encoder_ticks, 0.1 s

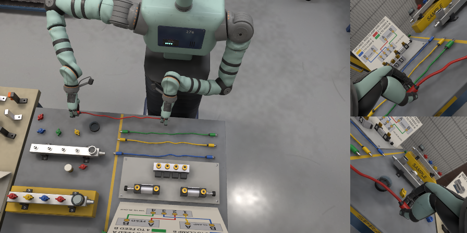R joints -34 80 5 124 45 -40 58, 318 -450 913, 7 -2 -100, 100 -4 7, 11, tips 12 27 104, 17 50 105, 3 51 105. L joints 23 4 -60 116 30 -129 108, 320 -48 906, 3 -5 -100, -100 1 -3, 11, tips 12 -27 104, 18 -49 106, 3 -51 105. Torso joints 320. Base. Camera 859 -43 2120, -42 4 -91, -5 100 6
1656,2958,2104,3454,2563,1592,2709,11,12,27,104,17,50,105,3,51,105,2305,2090,1371,3371,2386,583,3275,11,12,-27,104,18,-49,106,3,-51,105,320,0,0,2048

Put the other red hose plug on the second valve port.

1638,2984,2169,3484,2635,1609,2755,0,14,49,96,17,36,99,4,45,103,2306,2095,1430,3436,2429,591,3260,0,15,-47,96,17,-35,100,3,-45,102,321,0,0,2048
